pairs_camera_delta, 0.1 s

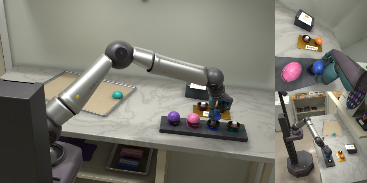R 323 97 1361, -4 90 44, 63 -32 71, 31, tips 15 14 124, 15 76 125, 6 45 63, -10 43 56, -22 42 51. Base. Camera 763, 4 -89 -45

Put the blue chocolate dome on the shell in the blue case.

position x=+1 y=+2 z=+0 rotation rx=+0.0 ry=+0.2 rz=-0.2 grip=-15 thumb thumb_x=+1 thumb_y=+13 thumb_z=-1 index index_x=+1 index_y=-13 index_z=-2 middle middle_x=+0 middle_y=+0 middle_z=+0 ring ring_x=+0 ring_y=+0 ring_z=+0 little little_x=+0 little_y=+0 little_z=+0 | base forward=+0 left=+0 turn_left=+0.0
